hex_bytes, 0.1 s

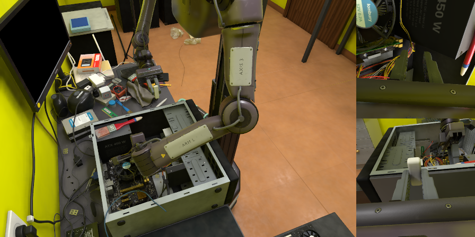R -96 691 835, 33 21 -92, -94 0 -33, 18. L -161 796 627, -25 67 70, -23 -74 63, 24. Base. Camera 901, 0 72 70, 100 0 0

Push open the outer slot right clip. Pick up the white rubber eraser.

8007FC7FB800800800EB87FC7FD7FA800800800C73800800800
